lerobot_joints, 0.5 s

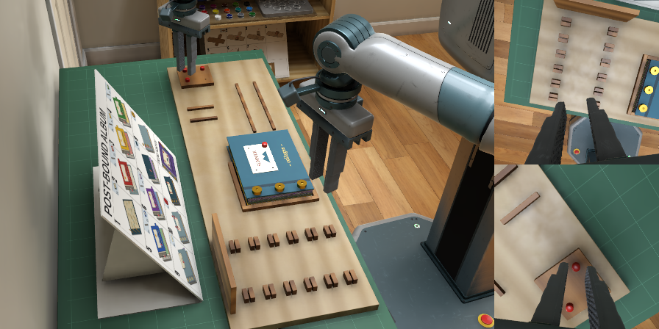R joints 77 51 -83 83 -98 85 -8, 666 -403 71, 0 0 -100, 64 -76 0, 24. L joints 99 49 -91 106 -83 94 -107, 584 272 245, 0 0 -100, 25 -97 0, 29. Torso joints 753. Base. Camera 959 926 924, -25 -71 -66, -95 31 3
{"right_j1.pos": 76.7, "right_j2.pos": 50.8, "right_j3.pos": -83.0, "right_j4.pos": 82.7, "right_j5.pos": -98.0, "right_j6.pos": 85.4, "right_j7.pos": -8.5, "right_grip.pos": 19, "left_j1.pos": 99.2, "left_j2.pos": 48.6, "left_j3.pos": -90.5, "left_j4.pos": 106.4, "left_j5.pos": -82.6, "left_j6.pos": 94.3, "left_j7.pos": -107.4, "left_grip.pos": 22, "t1.pos": 752.7, "forward.pos": 0.0, "left.pos": 0.0, "turn_left.pos": 0.0}

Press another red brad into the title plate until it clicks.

{"right_j1.pos": 74.4, "right_j2.pos": 50.5, "right_j3.pos": -83.4, "right_j4.pos": 81.9, "right_j5.pos": -99.1, "right_j6.pos": 83.0, "right_j7.pos": -8.7, "right_grip.pos": 19, "left_j1.pos": 99.2, "left_j2.pos": 48.6, "left_j3.pos": -90.5, "left_j4.pos": 106.4, "left_j5.pos": -82.6, "left_j6.pos": 94.3, "left_j7.pos": -107.4, "left_grip.pos": 22, "t1.pos": 752.7, "forward.pos": 0.0, "left.pos": 0.0, "turn_left.pos": 0.0}
